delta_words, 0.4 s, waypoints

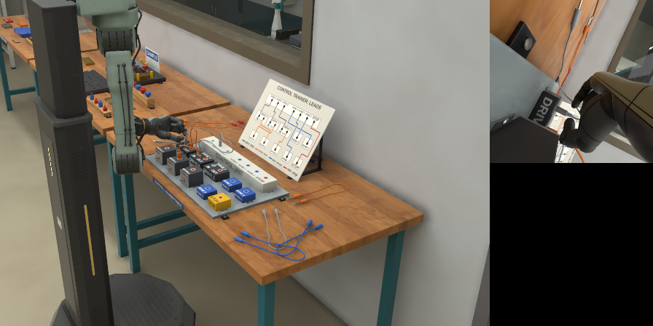R -232 997 2275, 95 25 -17, 18 1 98, 14, tips 22 33 129, 23 79 131, 8 52 89, -13 49 80. Base. Camera 1078, 0 44 90, 100 -1 0

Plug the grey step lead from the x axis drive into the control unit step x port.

R left 40 up 59 away 14 tipaway 2 tipleft 8 close 1t500500500i500500500m500500500r500500500 B500500500
